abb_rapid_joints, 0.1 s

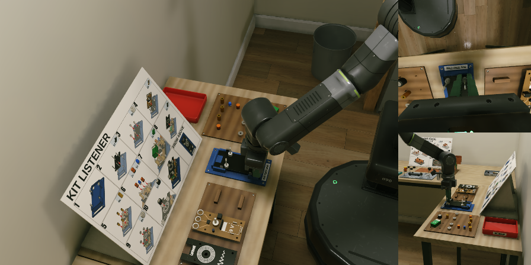R joints 47 39 83 0 58 37, 365 -418 30, 0 0 -100, 99 11 0, 11. Torso joints 369. Camera 978 -239 995, -55 -31 -78, -41 91 -8
MoveAbsJ [46.7,39.2,82.8,0.2,58.0,36.9], vmax, fine, tool0;
g_MoveTo 10.8;
Set_torso [368.7];

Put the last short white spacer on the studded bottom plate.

MoveAbsJ [46.6,39.2,82.8,0.2,58.0,37.0], vmax, fine, tool0;
g_MoveTo 25.8;
